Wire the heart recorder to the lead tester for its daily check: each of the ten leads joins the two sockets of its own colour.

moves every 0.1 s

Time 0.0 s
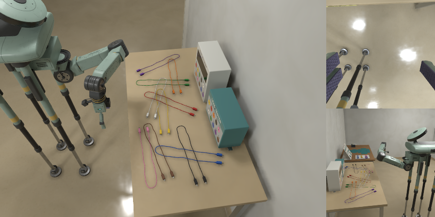C550 R423745440500600500508500400120e437703527

hold
B501498500
B504494501
B508489501
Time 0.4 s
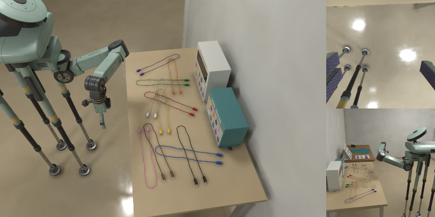C550 R424745439500600500508500400120e437703526

B512483502
B516477503
B519472503
B522468503
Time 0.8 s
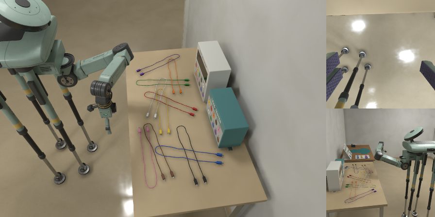C550 R432745430500600500509500400120e444703519

B525465504
B527461505
B528459505
B529458504
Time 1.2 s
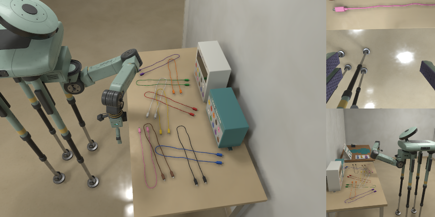C550 R446745416500600500510500401120e457703505

B530458504
B529458505
B528459505
B528460505
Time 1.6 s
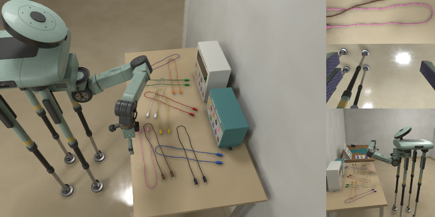C550 R462745401500600500512500401120e471703491

B526463504
B524466504
B521470503
B517475503
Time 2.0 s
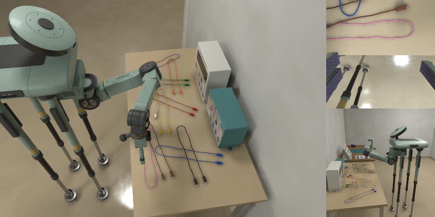C550 R474745390500600500513500401120e483703479

B513480502
B510485502
B506491501
hold
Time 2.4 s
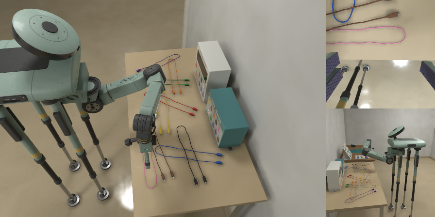C550 R479745385500600500513500401120e488703474

hold
R499500500500499500460
R501505496497496503460
R502511491494492507460
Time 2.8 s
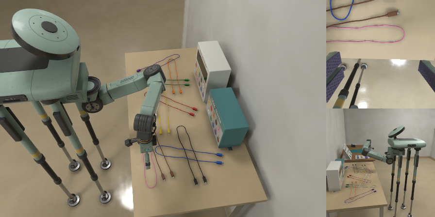C550 R478746385497600497517498401113e488704474

R502515485491486512460
R502517479487480516460
R503515474483475520460
R503510471480472523460
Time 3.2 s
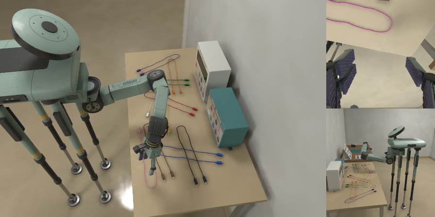C550 R479752377480595478543488410082e491716478

R505500470479469525460
R508490471479469526461
R512480475478468526500
R516473479478468527500
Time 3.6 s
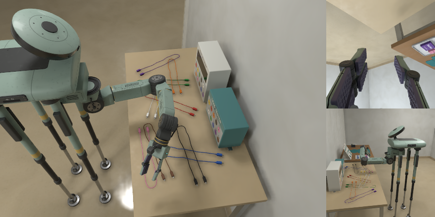C550 R483748364467568434586492449041e491733487

R520466484479469526500
R525462489479469526500
R530459497479469527500
R534459504480469527500
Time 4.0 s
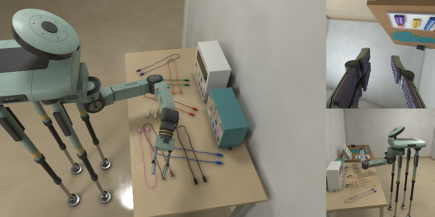C550 R495732360484534407597521491034e487742498

R537462512481470526500
R538465517483471525500
R529475516487478519500
R518487512492487512500
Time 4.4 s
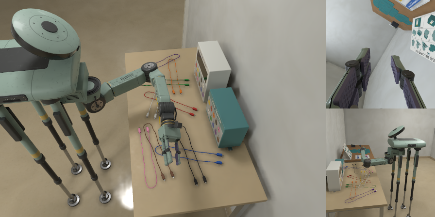C550 R508719366512513401585551517034e481731512

R513494509495491508500
R512494509496492507500e484452510
R509494509496493507500e488469507
R510494509496492507500e497506506
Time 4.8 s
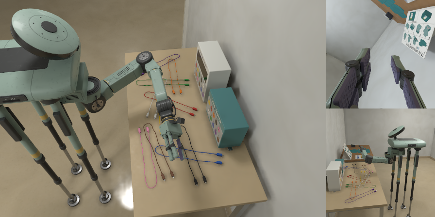C550 R513717370522508403577560522034e475716516

R513495510496491508500e504535505
R522493519493486513500e505558505
R532492533490478520500
R540496548488471525500e497570502
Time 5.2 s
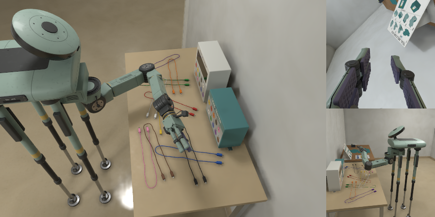C550 R523714380544506410554578531034e477738518

R540502555488469526500e493551502
R534509557489470525500e491533504
R530516560490471525500e490522505
R525521562492471525500e490512508
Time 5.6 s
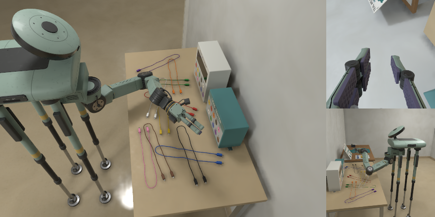C550 R538718405574515434508595531034e473754520

R520524563493472524500e489505511
R515527564494473524500e488501514
R511530565494473524500e488499514
R506531564494474523500e488498512
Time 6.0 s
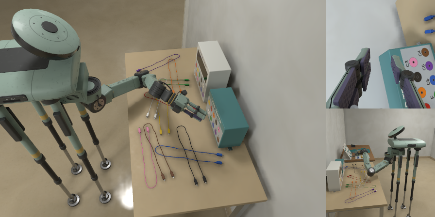C550 R544730432585537463466593515034e468756525

R503531565495474523500e489497511
R500532565494474524500e489497511
R498531565493474523500e488497511
R496530565492474523500e485492515
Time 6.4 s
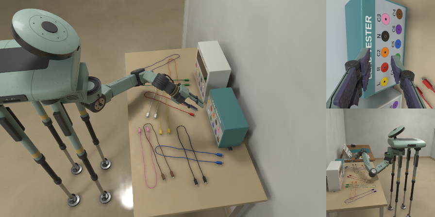C550 R544742459578562489437577487034e462757530

R494529564492474523500e485492515
R494528565490474522500
R494525565489474521500
R494525566488473520500
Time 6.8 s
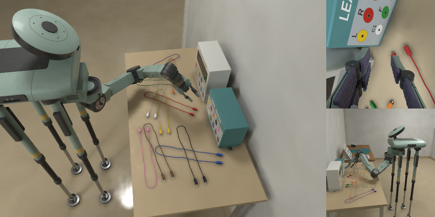C550 R541754487556583504429550450034e455756535

R495523564487473517500e486501509
R496522565486473515500e482493513
R497521568486473513500e482492513
R497519566488474510500e487499508
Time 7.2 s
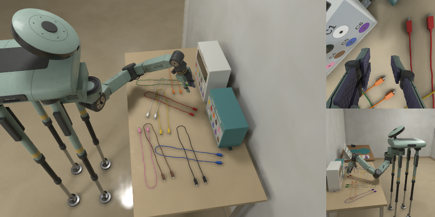C550 R540762512537593503444525421034e448755540

R497519568488474509500
R496518565489475506500
R495518563491477504500
R494515556494480503500
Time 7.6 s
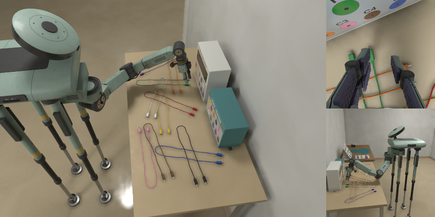C550 R538771543526597498478504402034e444756542

R494512548496484502500e497503501
R495509536498488501500e501507498
R497507524499492500500
R499503514500495500500
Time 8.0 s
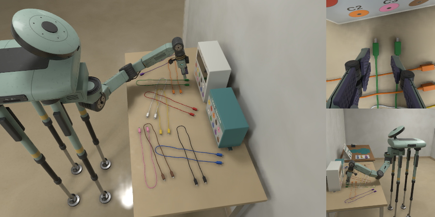C550 R536775557524597498495499400034e443758542

R499500506
hold
hold
hold
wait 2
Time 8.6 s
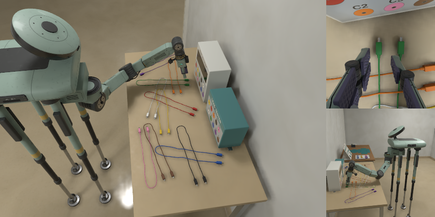C550 R536775557524597499495500400034e443758543

R501500499
hold
hold
R500499501
R500495507504502498500
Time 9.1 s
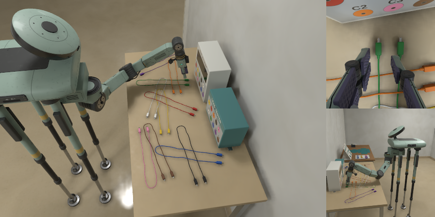C550 R536775557524597499495500400034e443757543

R501489514508505497500
R500481524514509495500
R500473533520512494500
R498465539525516494500
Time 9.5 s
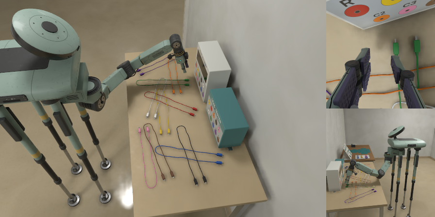C550 R536767567531594514484520403034e439753545

R497459542529519494500
R495458541531521496500
R494459538532521499500
R492459534533522502500
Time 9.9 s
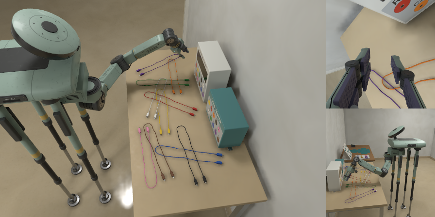C550 R535750584545579542460559430034e429746550

R491460530533523503500
R490463525532523505500
R490465522533523508500
R490470516532523510500
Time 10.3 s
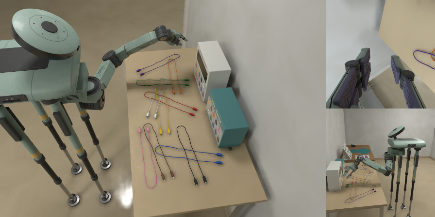C550 R531734595557559558439577481034e417741553

R489473513531524510500
R489477508530523511500
R489480505529522511500
R490483501528523510500
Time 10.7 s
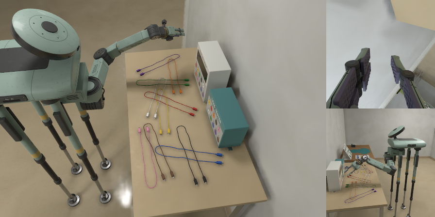C550 R526723599569542559431562537034e403737554

R490485498526522509500
R490483495524521507500
R491480493523521504500e472495497
R492476491521520500500
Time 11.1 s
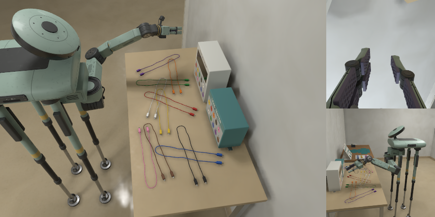C550 R523717598581531550441538572034e391736553

R493470489519519496500
R494459488515518491500
R496448488510517486500
R498439489504515481500
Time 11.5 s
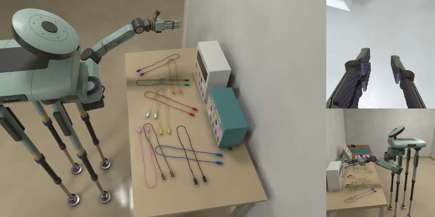C550 R520699592595510529469521593034e385737552

R500436490497514478500
R503434494488514475500
R507437498480515474500
R513447504471516474500
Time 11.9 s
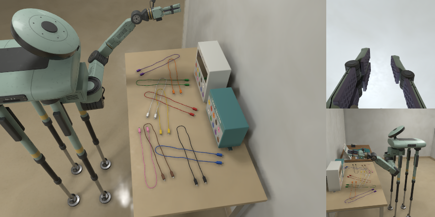C550 R520671590597479510499541591034e398742554

R519457508463518474500
R527472512458519477500
R533486515456519481500
R539497515455519484500
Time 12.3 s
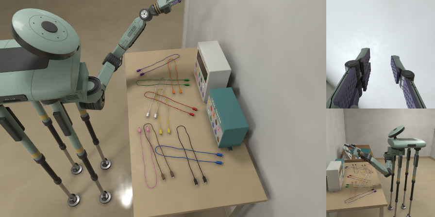C550 R530657595588452506538577551034e419746552

R542505513454518486500
R544510510454517488500
R544512506454516489500
R540512501456514491500
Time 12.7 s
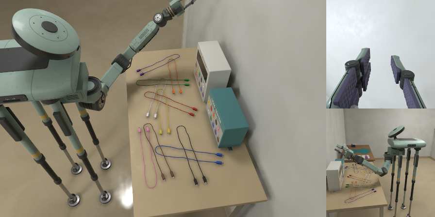C550 R547660600581445520558580484034e433744549

R536513498456513492500
R526517496460508496500
R517523496466504501500
R508534498471500507500
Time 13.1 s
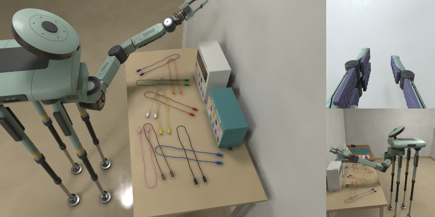C550 R559667598581456538558552438034e428727550

R502544499475498511500
R496553502479495515500
R490557504482493517500
R484560505484492518500e481469492
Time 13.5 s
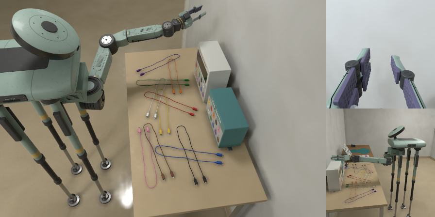C550 R557688599583486554554542427034e418708549

R480561504486492519500e484486497
R478561502486493520500e486501502
R475560500486493520500e488507504
R474559496487494521500e490504502
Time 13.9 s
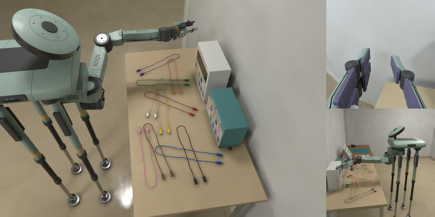C550 R548711600577516562552541425034e411707549

R473558493487494522500e492503501
R473558488486496522500e496505502
R476556483486497522500
R480555476484500523500
